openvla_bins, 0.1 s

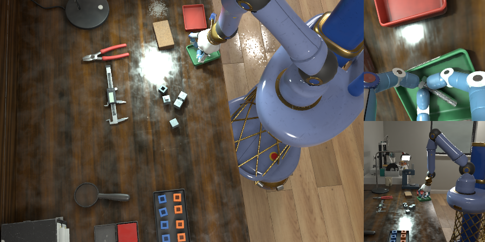R 66 -277 1516, -32 11 94, 76 63 18, 13, tips 0 -16 131, 12 5 130, -12 5 130. Camera 1363, 5 -31 -95

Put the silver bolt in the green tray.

128 128 127 128 128 128 32 128 128 128 128 128 128 128 128 128
